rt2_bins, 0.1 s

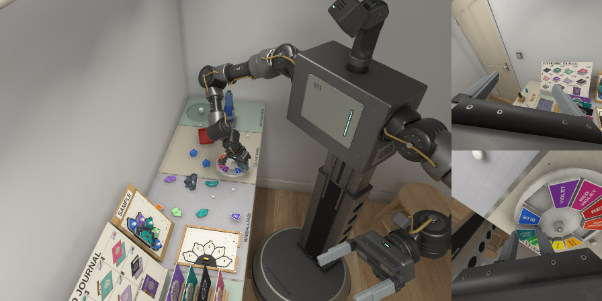R 178 -360 41, -32 5 -95, 28 -95 -14, 36. L 533 393 588, 96 -22 -15, -27 -86 -44, 110. Base. Camera 881 507 1199, -41 -60 -69, -82 57 0

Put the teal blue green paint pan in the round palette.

0 128 127 127 126 128 128 191 128 128 128 128 128 128 0 128 128 128
